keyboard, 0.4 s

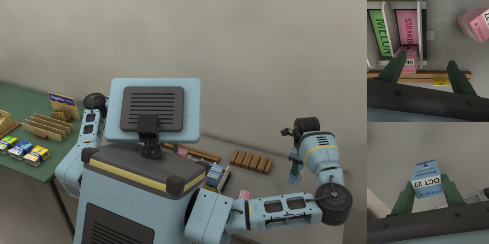R 408 930 893, 1 100 0, 65 -1 76, 46. L -112 975 1099, 0 100 0, -78 0 63, 72. Base. Camera 1104, -3 61 80, 100 5 0

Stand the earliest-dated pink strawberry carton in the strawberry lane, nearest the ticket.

R> a82 r22 w35 q35 x2 L> a81 f9 s3 e29
